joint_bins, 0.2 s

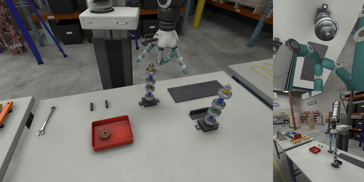R joints -42 29 107 0 43 -116, 442 348 243, 0 0 -100, -93 37 0, 9, tips 0 -12 132, 107 -35 134, 8 11 132, -8 10 132, -105 -34 136. Torso joints 767. Base. Camera 999 274 575, -74 -6 -67, -7 100 -1

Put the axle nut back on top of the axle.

136 115 135 129 134 69 0 128 128 128 128 128 128 128 128 128 128 128 128 128 128 128 128 128 128 128
